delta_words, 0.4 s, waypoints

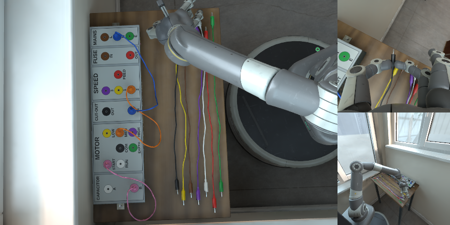R -17 1310 448, -16 83 54, 89 -11 43, 4, tips 0 -16 158, 30 98 175, 0 11 160, -30 98 175. Base. Camera 1373, -1 99 12, 100 1 0

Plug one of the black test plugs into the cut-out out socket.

R left 7 up 38 near 5 tipnear 15 cw 9 tipleft 14 close 4t500510494i500497501m500485491r500497501 B500500500
